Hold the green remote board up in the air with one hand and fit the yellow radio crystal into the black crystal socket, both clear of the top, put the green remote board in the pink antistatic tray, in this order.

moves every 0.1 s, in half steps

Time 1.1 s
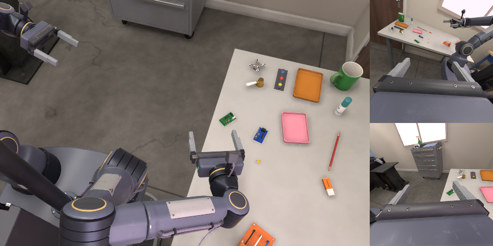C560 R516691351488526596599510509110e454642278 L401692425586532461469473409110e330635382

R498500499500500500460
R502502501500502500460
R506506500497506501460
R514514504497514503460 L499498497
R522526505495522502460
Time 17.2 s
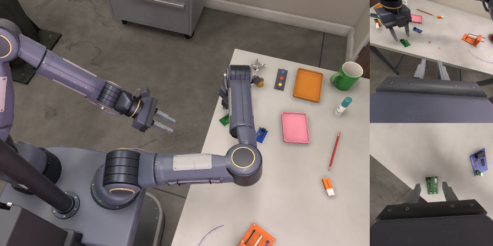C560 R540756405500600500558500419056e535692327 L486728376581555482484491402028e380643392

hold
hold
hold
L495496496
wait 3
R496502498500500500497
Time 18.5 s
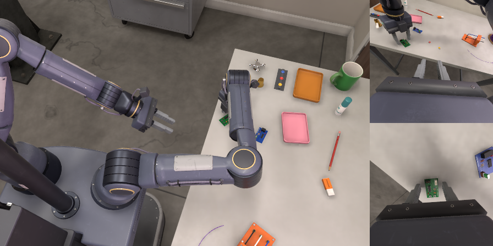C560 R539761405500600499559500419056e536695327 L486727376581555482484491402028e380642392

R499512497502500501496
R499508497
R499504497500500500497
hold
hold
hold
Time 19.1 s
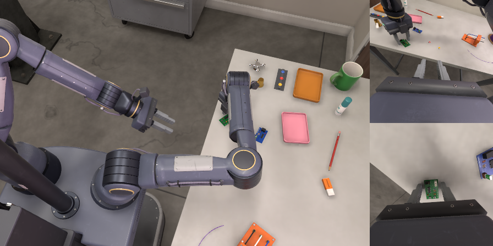C560 R539762405500600500559500419049e536696327 L486727376581555482484491402028e380642392

R498502499500500500491
R498498499500500500460
R499498497500500500460
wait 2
R498498499
hold
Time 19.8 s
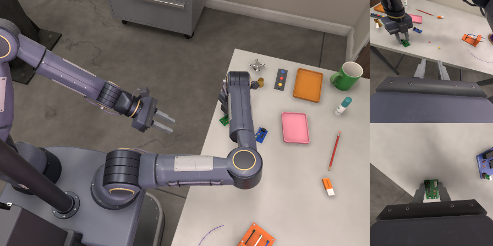C560 R539762405500600500559500419034e536696327 L486727376581555482484491402028e380642392

hold
R498492499
R498482499
R497468497503498499500
R498460495503494499500
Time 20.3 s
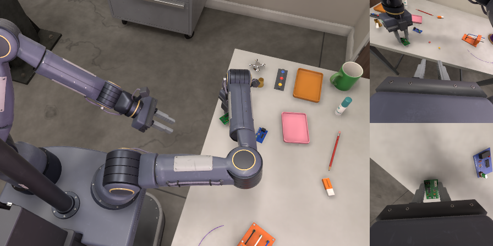C560 R539758405500600501560501420034e536694326 L486727376581555482484491402028e380642392

R499458491507488499500
R499464491511480500500
R501474487515474500500
R502482486518468499500
R503486484518468499500
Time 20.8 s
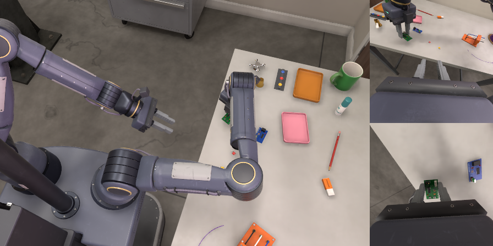C560 R540751402499599513576509436034e534692317 L486727376581555482484491402028e380642392

R501486483518468499500
R501486483518466499500
R498486484520466500500
R498486484519466501500
R501486483517468501500
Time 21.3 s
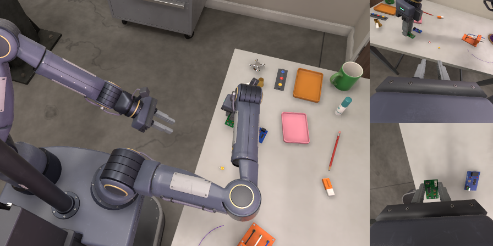C560 R540748398493596528591517463034e533697305 L486727376581555482484491402028e380642392

R501486483518466499500e492536462
R499484482518466499500
R499484482518466499500
R499484482520466500500 L499500497
R497486481520468500500 L507502494
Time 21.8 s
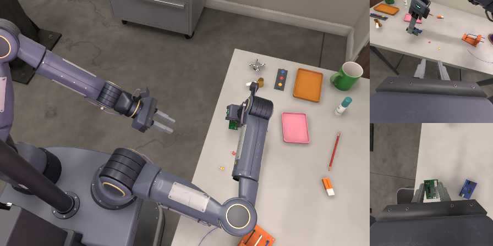C560 R541744394484590540598520496034e530705296 L486728375581555482484491402028e380642392

R497486481520468500500e490522476 L519508486501500503500
R497486481518466499500e491506479 L539516475503498503500
R500484480518466499500e493506482 L557524463505498504500
R498484480518466499500e494506484 L574530453507498505500
R498484480520466500500e494502484 L584534451507496505500
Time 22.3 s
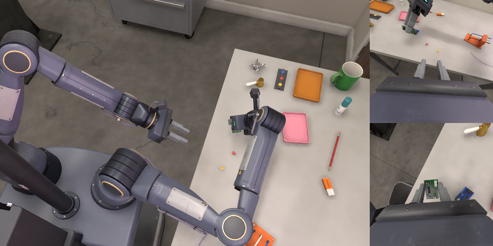C560 R541741389471583548594517528034e528708291 L500734367579559485486494401028e394644383

R497484481520466500500e494496489 L588536446508496506500
R497484481517466501500e495496491 L588536446508496506500
R496484479518466499500e499506497 L585536449507496505500
R496484479518466499500e500518500 L578538455505496504500
R496484479520466500500e501512503 L568544463506496502500
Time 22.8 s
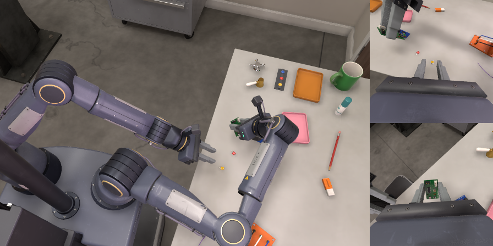C560 R541737384456575550581509558034e527709289 L523744354576564490489499401028e415656369

R498484480520466500500e503500503 L554550475504498502500
R498484480518466499500e502502505 L539548486
R496484479518466499500e505498509 L525542497
R497486481515468500500e504488510 L514530497
R497488481513474499500 L507520499
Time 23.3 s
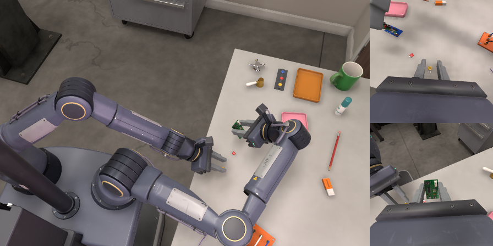C560 R541734379442567546561498579034e527708290 L531755352576564491489500401028e425667364

R497490488509482499500 L503508499
R497494492506488500500
hold
hold
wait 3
L497502501500500500495
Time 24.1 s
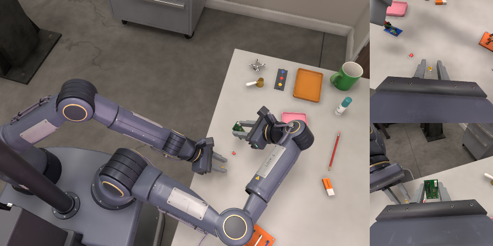C560 R540733377439565545555494583034e528709291 L531756352576564492489500401028e426669364

L497506501
L497514501
L497518501500498500500
L498516499
L498512499
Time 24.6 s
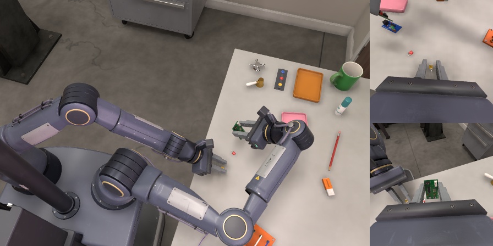C560 R540733377439565545555495583034e528709291 L531759352576564492490500401023e427670362

L498508499
L498506499
hold
hold
R498498499 L496502498502500501497
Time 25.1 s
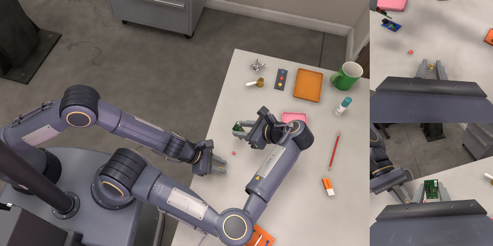C560 R540733377439565545555494583034e528709291 L532760352576564492490500400023e428671361

hold
hold
L496502498500500500496
hold
L497502501500500500497
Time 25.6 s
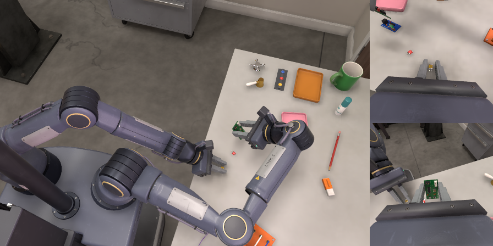C560 R540733377439565545555494583034e528709291 L531760352576564492490500400017e428671360

hold
L497502503500500500497
hold
L498502499501500503497
hold
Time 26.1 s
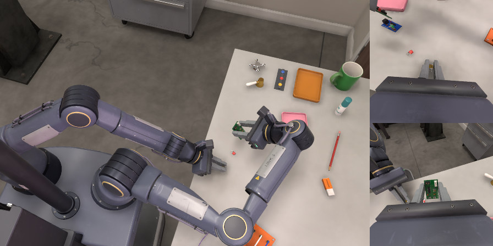C560 R540733377439565545555494583034e528709291 L532760352576564493490500400011e428671361

L496502498500500500497
hold
hold
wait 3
L496494498
L496484498
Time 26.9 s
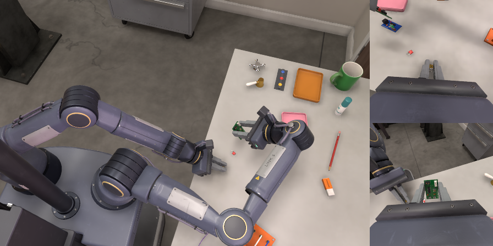C560 R540733377439565545555495583034e528709291 L531760352576564493490500400010e428671361

L497464503499502497500
L494446508498504495500
L493430521497508488500
L490424528494514482500
L486420539490518476500
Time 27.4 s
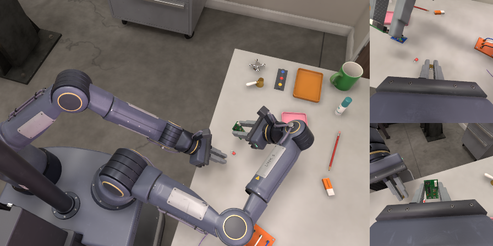C560 R540733377439565545555494583034e528709291 L531747356580558487485499401010e421665372

L483422545490522472500
L485430541491520475500
L488440534492516477500e435626659
L487440536492514477500e442644627
L484432539491518475500e444662598
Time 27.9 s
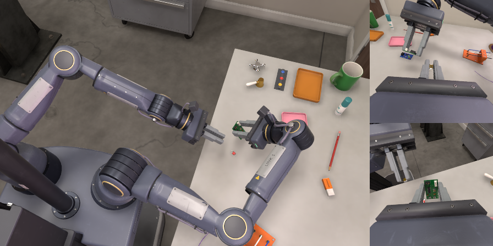C560 R540733377439565545555495583034e528709291 L528729366587539470469497405010e405686410

L481422544488522471500e452678567
L481414551487524469500
L481412551488524467500
L482418547490522467500
L485426541491522470500
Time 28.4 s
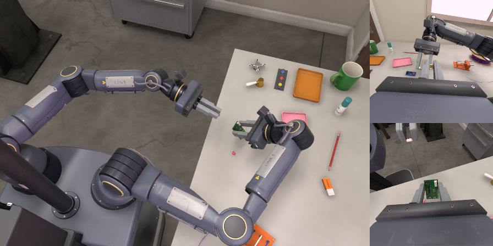C560 R540733377439565545555495583034e528709291 L523709380586512451451498413010e398722418

L495446526493518475500
L510474508494512482500
L525504491496506490500
L537524479
L544536473
